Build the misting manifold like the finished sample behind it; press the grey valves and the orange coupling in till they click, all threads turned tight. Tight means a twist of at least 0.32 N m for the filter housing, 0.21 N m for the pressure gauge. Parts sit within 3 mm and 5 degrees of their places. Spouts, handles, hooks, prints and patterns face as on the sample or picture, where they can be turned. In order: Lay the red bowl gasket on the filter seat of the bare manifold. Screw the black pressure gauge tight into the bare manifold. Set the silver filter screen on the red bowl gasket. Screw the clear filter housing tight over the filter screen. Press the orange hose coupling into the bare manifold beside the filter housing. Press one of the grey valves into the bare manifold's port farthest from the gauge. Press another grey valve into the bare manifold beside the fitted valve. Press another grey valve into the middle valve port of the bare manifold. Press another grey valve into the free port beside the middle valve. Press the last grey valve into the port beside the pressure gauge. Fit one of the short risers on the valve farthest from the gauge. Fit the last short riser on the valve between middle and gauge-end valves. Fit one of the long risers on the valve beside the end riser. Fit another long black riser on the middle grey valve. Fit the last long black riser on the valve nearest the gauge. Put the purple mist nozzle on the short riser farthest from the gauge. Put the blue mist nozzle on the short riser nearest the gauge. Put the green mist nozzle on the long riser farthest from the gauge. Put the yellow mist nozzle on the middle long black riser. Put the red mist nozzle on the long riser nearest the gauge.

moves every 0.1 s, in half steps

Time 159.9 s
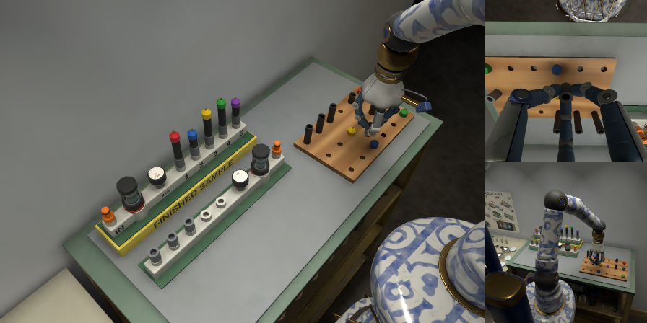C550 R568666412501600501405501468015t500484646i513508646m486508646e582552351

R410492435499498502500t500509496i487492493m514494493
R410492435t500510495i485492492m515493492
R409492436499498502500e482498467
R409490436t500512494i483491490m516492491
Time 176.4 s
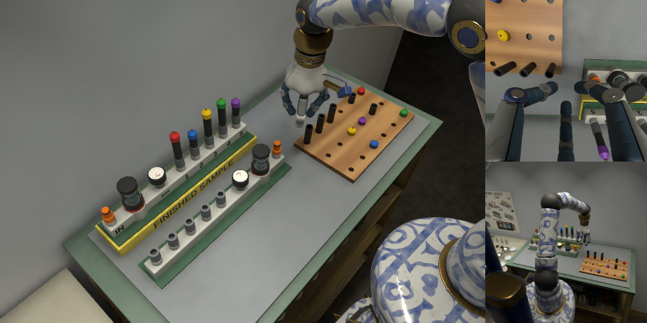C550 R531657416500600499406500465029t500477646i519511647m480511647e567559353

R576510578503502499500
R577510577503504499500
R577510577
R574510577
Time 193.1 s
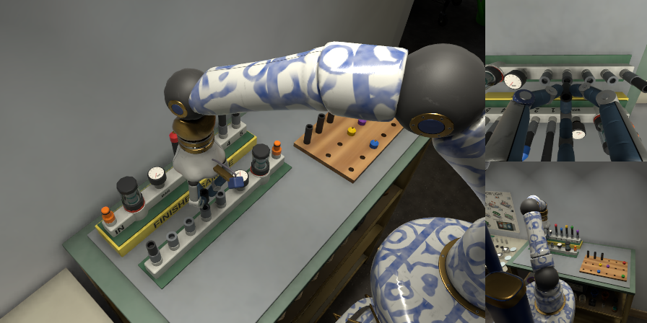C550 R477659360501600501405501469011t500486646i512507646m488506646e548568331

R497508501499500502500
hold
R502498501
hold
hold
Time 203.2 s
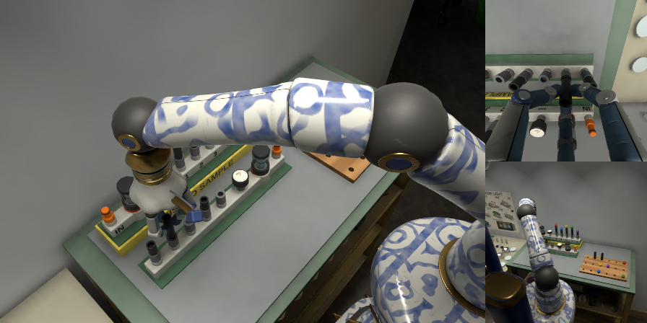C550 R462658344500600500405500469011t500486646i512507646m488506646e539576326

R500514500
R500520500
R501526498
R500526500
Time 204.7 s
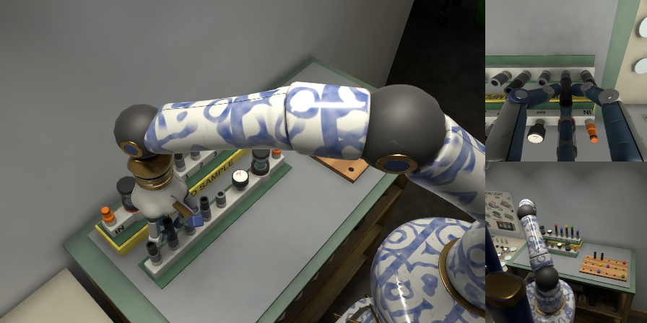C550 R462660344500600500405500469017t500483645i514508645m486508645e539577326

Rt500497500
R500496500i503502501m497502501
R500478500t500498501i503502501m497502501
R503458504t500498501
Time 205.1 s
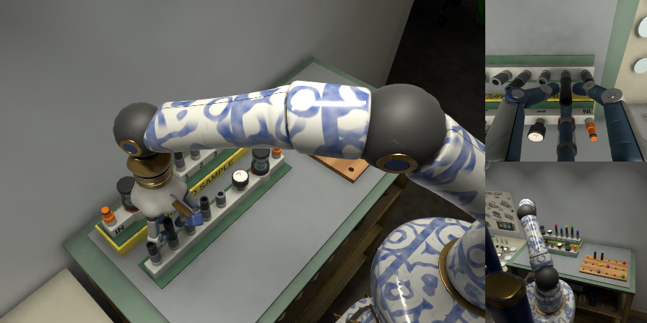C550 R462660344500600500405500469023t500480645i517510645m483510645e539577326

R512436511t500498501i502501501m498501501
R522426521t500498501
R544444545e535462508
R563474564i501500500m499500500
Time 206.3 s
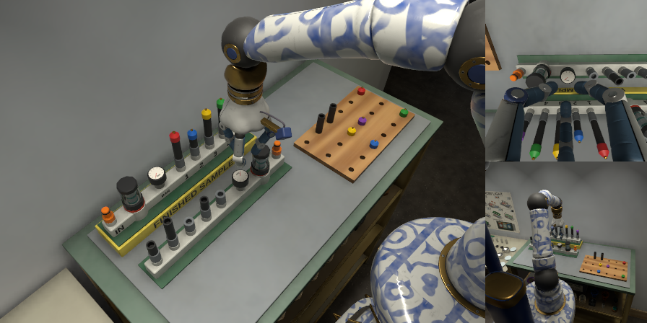C550 R497650380499600500405499469029t500477647i520511646m480511646e562558339

R573516575e516494520
R571516574
R571514574
R573514575
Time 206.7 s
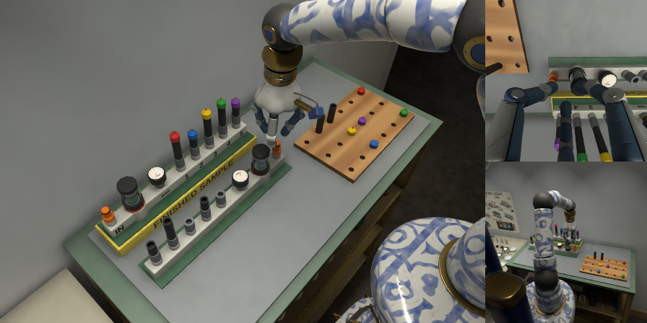C550 R515654398499600499405499469029t500477647i520511646m480511646e566557344

R573516575
R573518575
R573518575
R574518573503500499500
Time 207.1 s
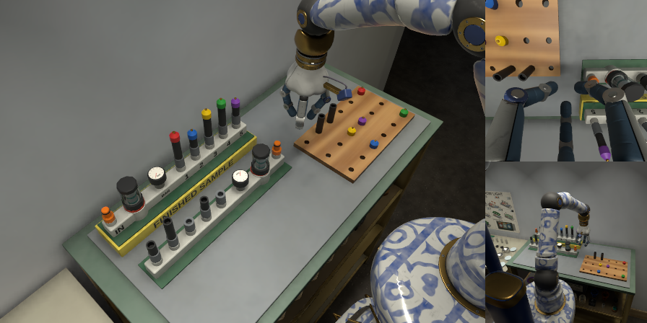C550 R529657412499600499405499469029t500477647i520511646m480511646e569558353

R569528570
R561542563
R539554542e487526536
R520560518
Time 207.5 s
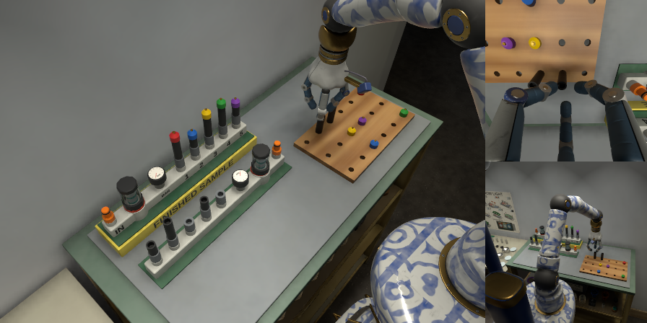C550 R543665427499600500405499469029t500477647i520511646m480511646e569563362

R505552503
R502536501
R500518500
hold
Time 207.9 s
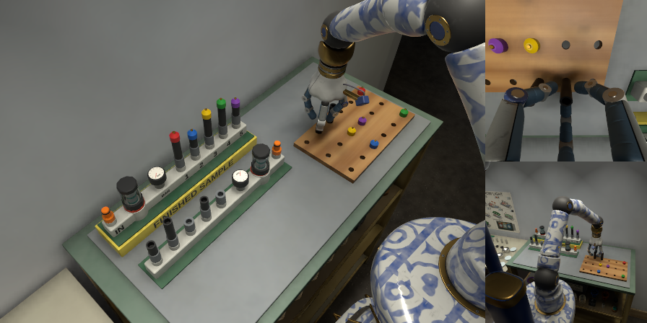C550 R544675428500600500405500469029t500477647i520511646m480511646e566566365

hold
hold
Rt500505500i496498500m504498500
hold
Rt500505500m504498500
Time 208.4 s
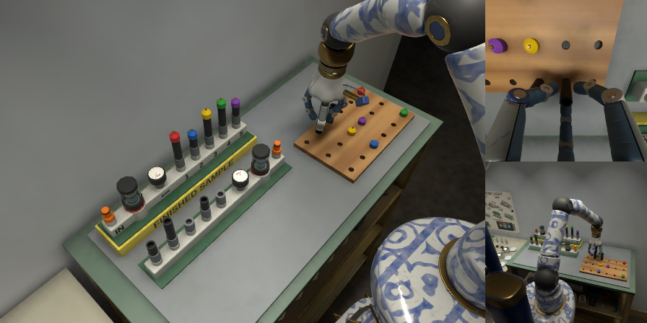C550 R544675428500600500405500469024t500481647i517510646m483510646e566565365

Rt500505500i496498500m504498500
Rt500505500i496498500m504498500
Rt500505500i496498500m504498500
Ri498499500m504498500
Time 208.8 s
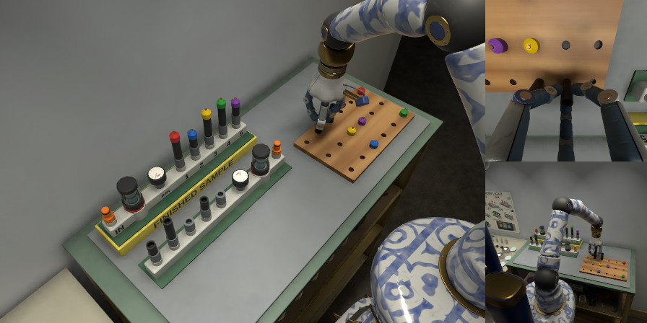C550 R544675428500600500405500469015t500486647i514508647m486508647e566565365

Rt500506497i493496496m507496496
Rt500511493i486491491m514492491
Rt500516490i480488486m520488486
R500492500i481489487
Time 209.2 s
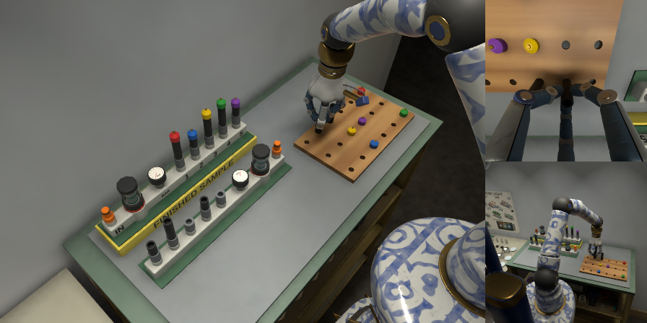C550 R544675428500600500405500469012t500487646i513507646m487507646e566565365

R500476500t500514492i481489488m519490488
R493460492
R481448476i482489489
R466448454500498500500
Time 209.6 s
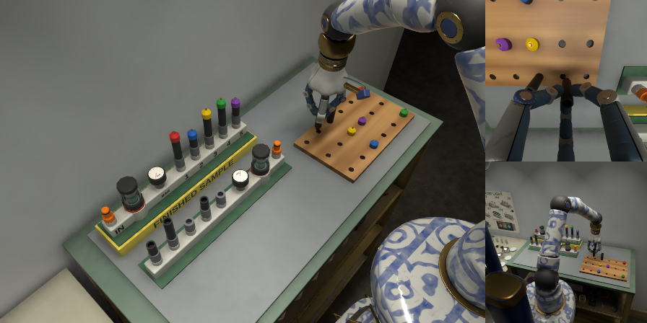C550 R542667426500600500405500469012t500488646i512507645m487507646e568562361

R454458431
R442470418498498499500
R436478412
R437484411498498499500
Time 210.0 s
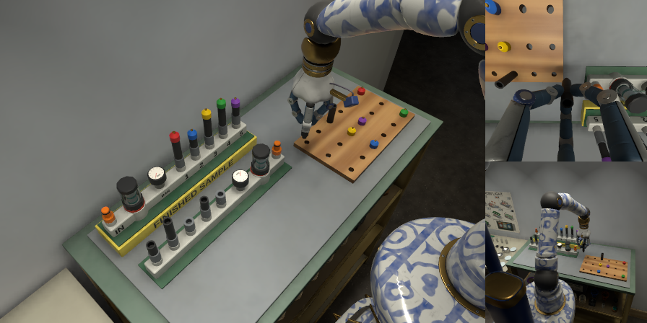C550 R531660409500600500405500468012t500488646i513507646m488507646e569557350

R437484411
R437484411500496500500e495490456
R438484413e494494458
R439484412497498501500e494496465
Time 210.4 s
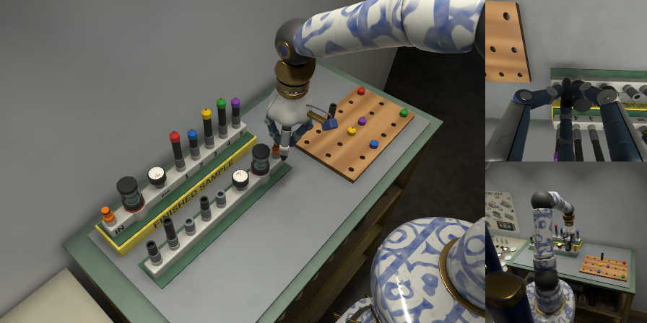C550 R517656390500600501406501466012t500488646i513507646m488507646e569554340

R437484411497498501500
R436484412
R434482413499496502500
R432484417
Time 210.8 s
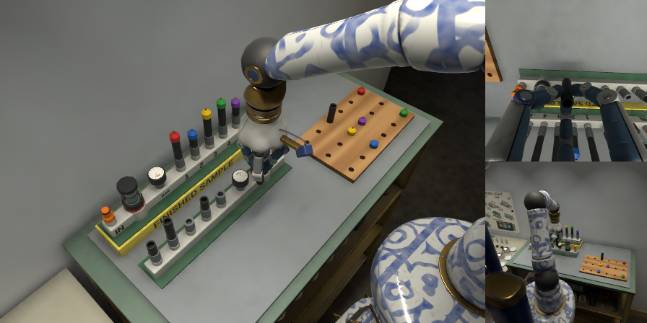C550 R503653370500600501407500464012t500488646i513507646m488507646e567554333

R427484421
R420484430500498500500
R412484445500496500500
R405492461e436544488
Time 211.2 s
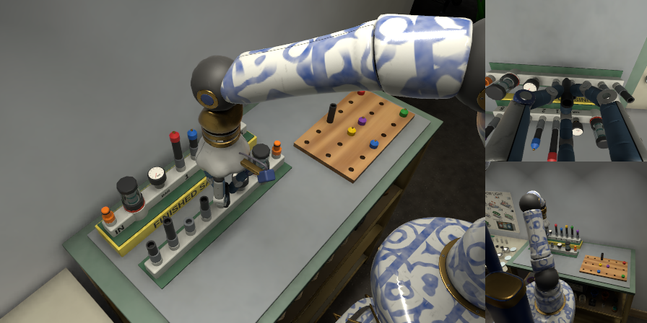C550 R488650356500600501407501463012t500488646i513507646m488507646e558559329

R406506480497498501500e429556495
R424520492499498502500
R459534500
R487530502
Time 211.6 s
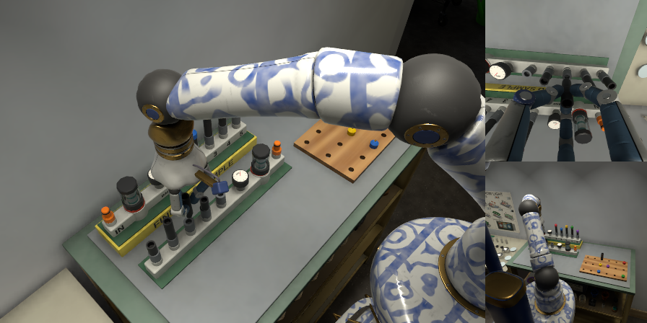C550 R470653352501600500408501462012t500488646i513507646m488507646e545570329

R496516503
R499504502
hold
hold
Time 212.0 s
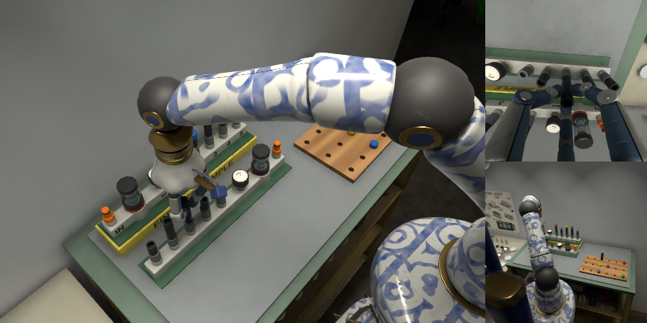C550 R470655352500600500408500461012t500488646i513507646m488507646e545571329

hold
R500504500t500516491i478488486m523488485
R502510501t500518490i476487484m525487483
R502512501i476486483m525487482
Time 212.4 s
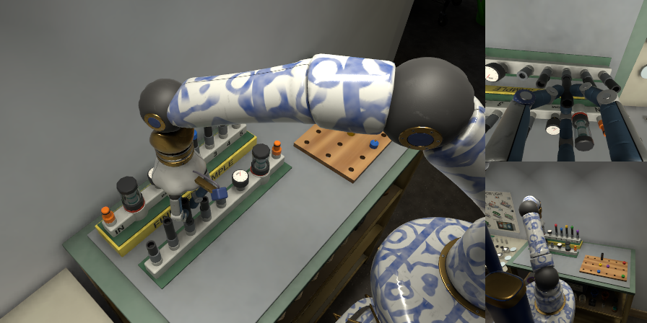C550 R470656352500600500408500461011t500488646i512507646m488507646e545571329

R502512501
R502514501
R503516499
R501522498
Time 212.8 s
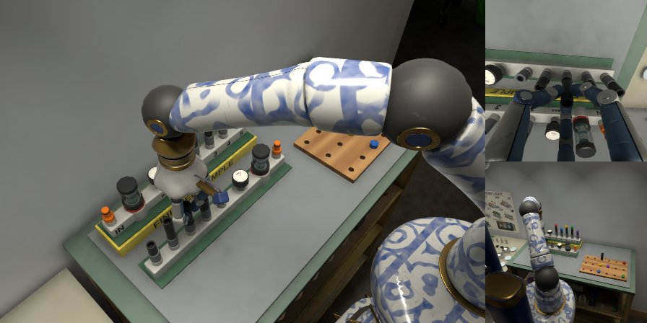C550 R470659352500600500408500461011t500488646i513507645m488507645e544571329

R500528500
R499526502
R500526500t500519489m524486484
R500526500
R500526500
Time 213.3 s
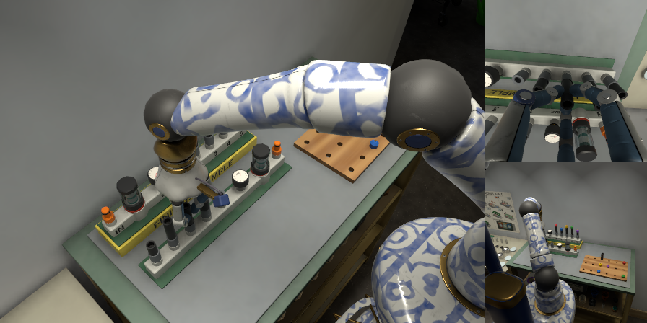C550 R470661352499600501408499461011t500488645i512507645m488507645e544572329

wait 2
R500514500t500510495i487493493m513493493
R500502500t500500501i499500500m501500500
R500500500t500499500i501500500m499500500
R500498500t500499500i501500500m499500500
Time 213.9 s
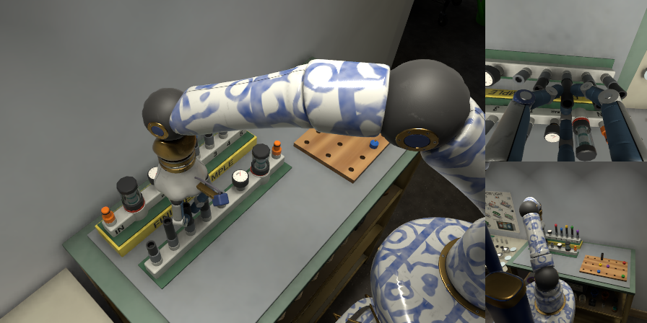C550 R470660352500600500408500461015t500486646i514508645m486508646e544572329

Rt500498499i501500499m499500499
Rt500498499i501501499m499501499
Rt500493500i505503500m495503500
Rt500493501i506503501m494504501
R500496500i504502501m496502501
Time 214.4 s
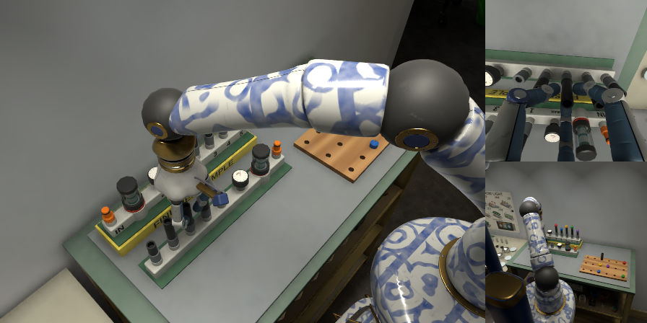C550 R470660352500600500408500461025t500480646i518510645m482510645e544572329

R500480500t500497501i502501501m498501501
R504460502
R519446515i500500501
R537442527
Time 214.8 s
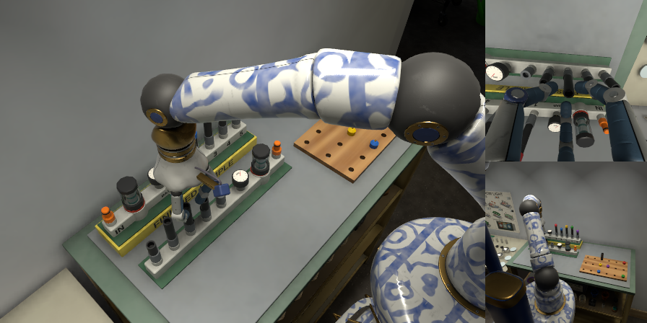C550 R472653353500600501408500461030t500477647i520512646m480511646e547568330

R560462545
R576488558498502499500
R582504563
R583510564501502498500
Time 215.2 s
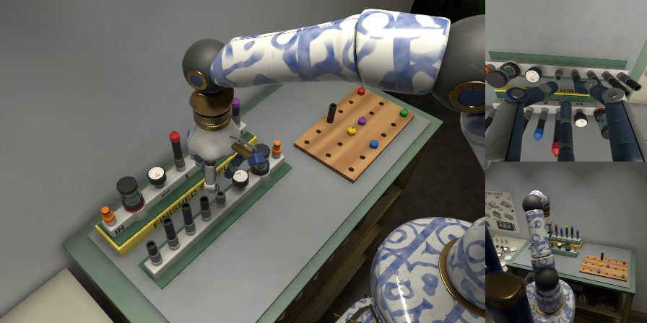C550 R484648363499600500407499462030t500477647i520511647m480511646e557560334

R581512565501504498500e537478511
R579512569
R576512569501502498500
R577512572
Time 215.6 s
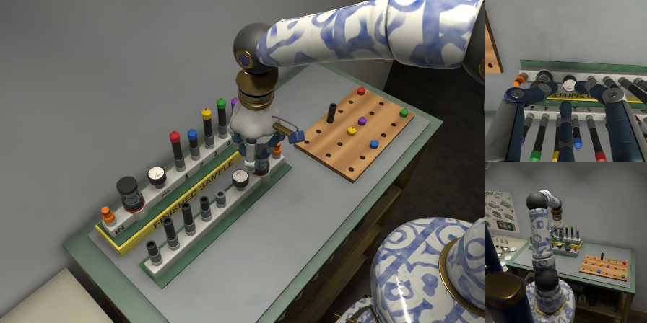C550 R504651380500600500407500464030t500477647i520511647m480511646e565556337

R574512573500502500500
R572512576
R569512577501502498500
R568512579501504498500
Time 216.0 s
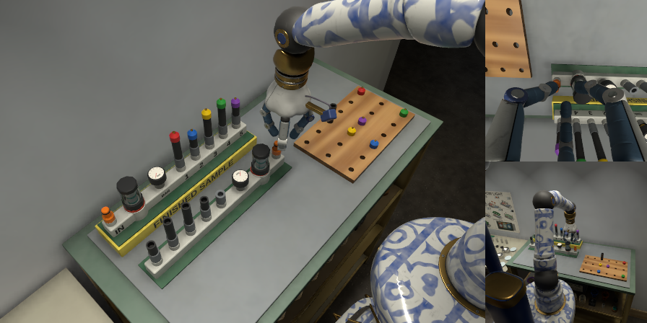C550 R519654396500600499406499465030t500477647i520511647m480511646e570555343

R567512581
R565512581e500510532
R563512580503502499500e497512535
R565512581e500514541
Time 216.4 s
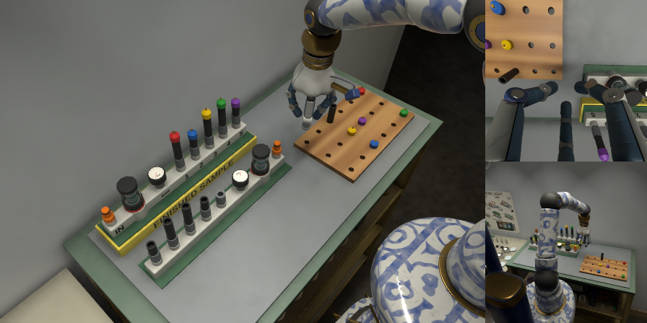C550 R534657413500600500406500467030t500477647i520511647m480511646e570557351

R566512582501502498500e502518547
R565516581500504500500e502522549
R560526577
R555540569503502499500
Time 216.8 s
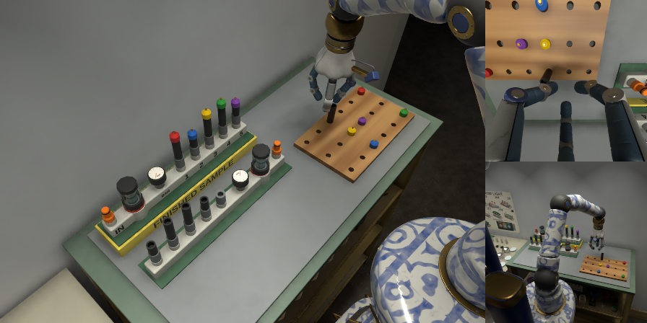C550 R547661431500600499405499469030t500477647i520511647m480511646e571562363

R537554545
R514560519
R504550505
R500536500
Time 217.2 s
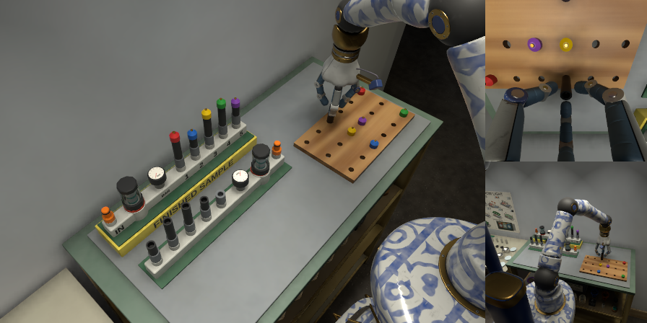C550 R552672438500600500405500469030t500477647i520511647m480511646e570567370

R500518500
hold
hold
hold
Rt500505500i495497500m504498500
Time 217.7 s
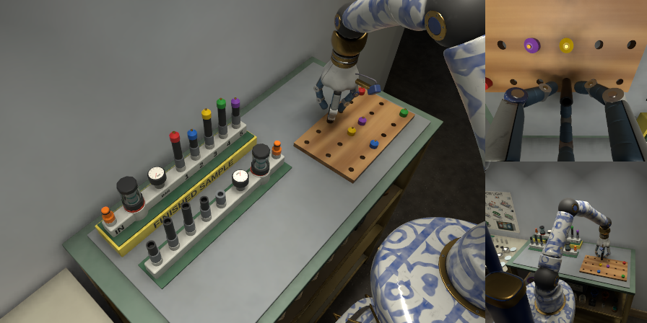C550 R552675438500600500405500469030t500477647i520511647m480511646e569568371

hold
Rt500505500m504498500
Rt500505500i495497500m504498500
Rt500505500i495497500m504498500
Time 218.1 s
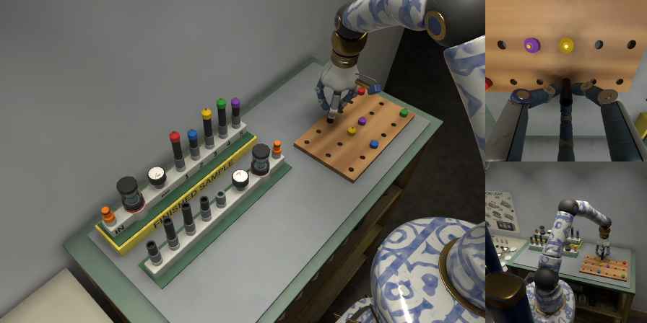C550 R552675438500600500405500469017t500484647i514508647m485509647e569568371

Rt500505500i495497500m504498500
Rt500500499i499500500m504497500
Rt500504498i494496497m505497498
Rt500511495i486492492m512493493
Rt500513494i484491490m514492491
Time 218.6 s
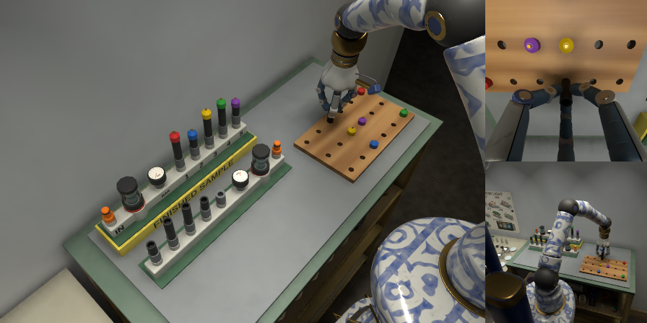C550 R552675438500600500405500469013t500486647i512507647m487507647e569568371

R500492500
R500478500
R494462490
R486448476
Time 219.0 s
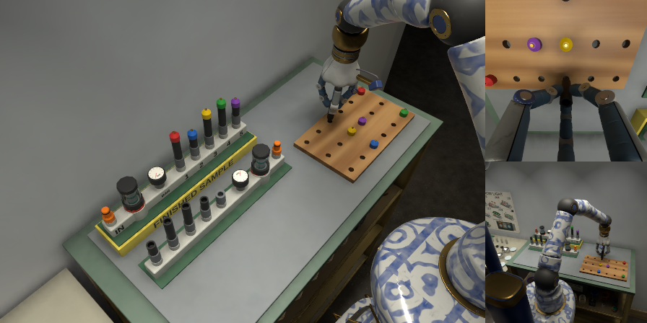C550 R552670437500600500405500469012t500486646i512507647m487507646e570566369

R473450453
R457460428
R447472414t500513494i484490490m515491491e498470437
R445480410t500514492i482489488m517490489e497474439
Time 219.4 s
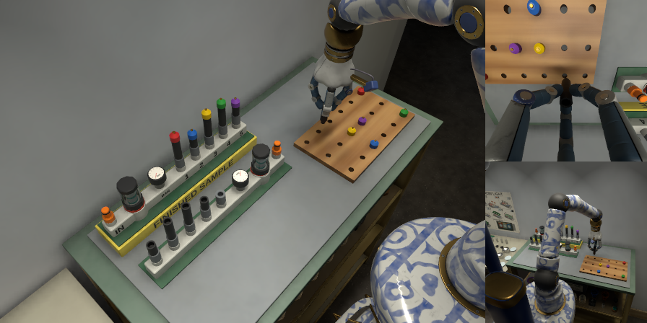C550 R544661423500600501405500469012t500486646i512507647m487507646e571559357

R443486409t500513494i484490490m515492491e500478445
R443486409497500501500t500514492i482489488m517491489e505480450
R444486412t500515492i480488487m519489488
R439486412t500513493i483489489m516491490
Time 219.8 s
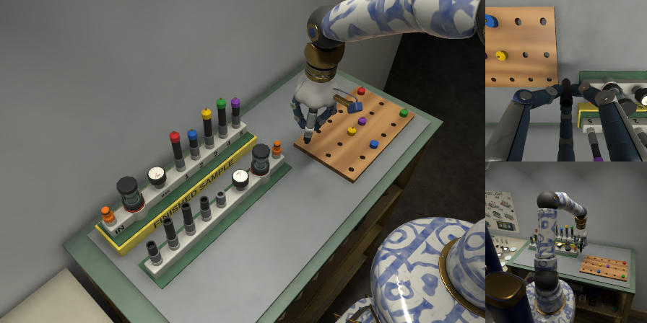C550 R532658403500600501405500469012t500487646i512507647m487507646e572554346

R435486414t500510495i486491491m513493492
R431486418
R426486427
R419486432t500511495
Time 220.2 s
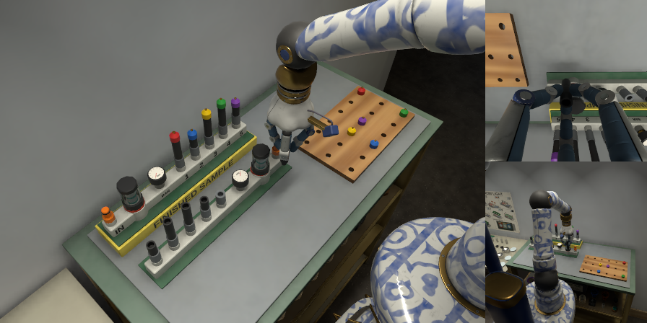C550 R517655386500600501405500469012t500486646i512507647m487508646e571553339

R413486438t500512494i485490491m514492492
R408486447
R405490457t500513493i483489489m516491490e446530486
R408496463t500515492i481488487m518490489
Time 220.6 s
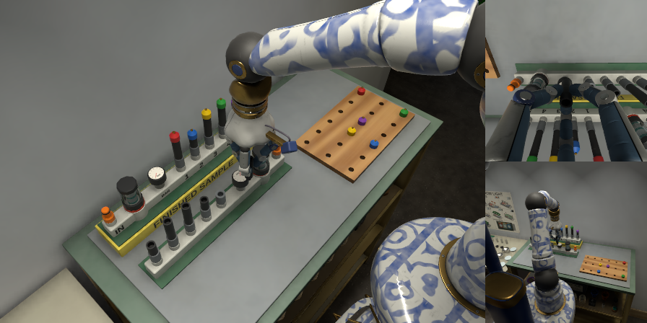C550 R497652374501600500405501469012t500487646i512507647m487508646e561558335

R425504470i480488487m519489488
R452516480
R475516491t500515492
R490508497t500513493i483489489m516491490
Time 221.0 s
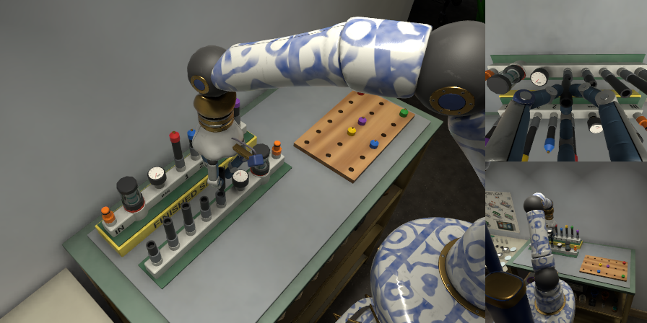C550 R486655369501600500405501469012t500487646i512507646m487507646e553564334

Rt500511495i486491492m513493493
R502500501499500502500
hold
hold
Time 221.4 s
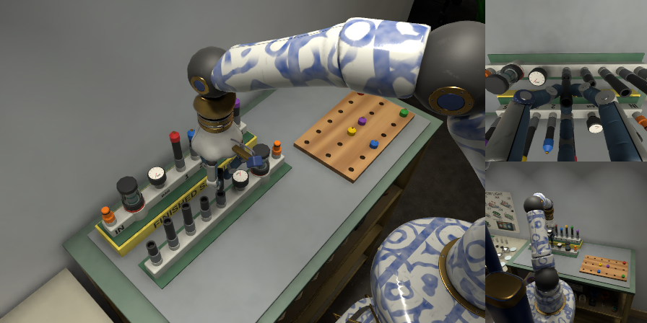C550 R485655369500600500405500469012t500486646i512507647m487508646e553564335

R501504498498500499500t500514493i482489488m516490490
R499510497t500514492m517490489
R498514499499500497500i481488487
R500512500
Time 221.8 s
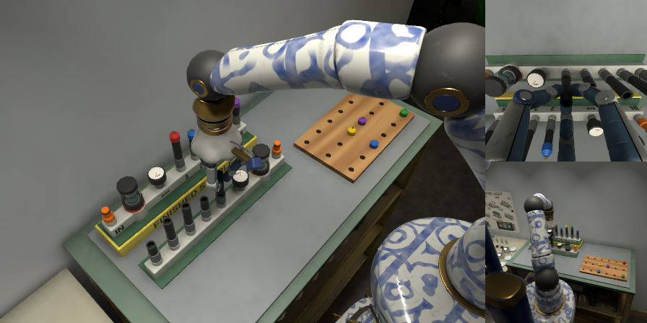C550 R485657369501600499405501469012t500487646i512507646m487507646e552565335

R500512500
R502516501
R502522501
R500528500t500516492i479487486m519489488
